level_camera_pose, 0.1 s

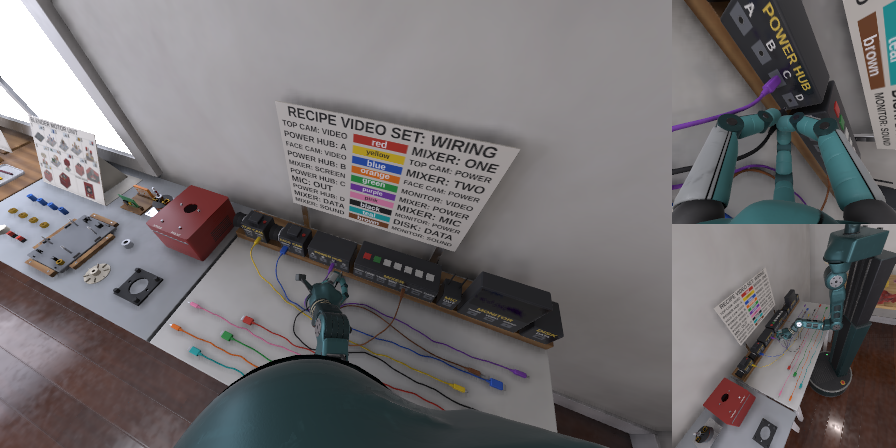R 7 715 380, 34 47 82, 89 -44 -12, 1, tips 0 -13 151, -1 0 145, -11 6 151. Base. Head -18 50. Camera 794, 0 76 65, 100 0 0
R502679345534547582589456488001t500500500i500500500m500500500 B500500500 E500500

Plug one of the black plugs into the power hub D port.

R502679346534548581589457488000t499515492i494497495m517485487
